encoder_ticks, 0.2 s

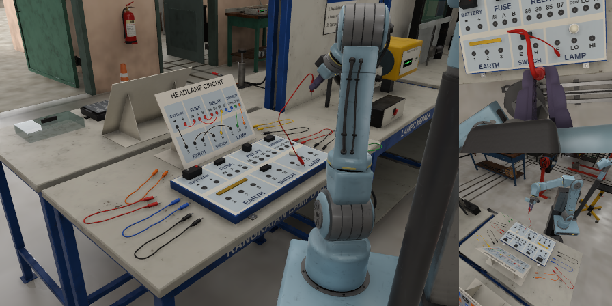R joints 71 6 -18 104 21 72 -102, 179 -440 319, 55 -22 -81, -41 -91 -2, 11. Torso joints 515. Base. Camera 112 801 666, 24 -87 -43, -96 -27 0
2860,2117,1840,3229,2282,2869,886,11,515,0,0,2048

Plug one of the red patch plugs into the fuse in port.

2842,2103,1854,3338,2336,2787,830,0,515,0,0,2048
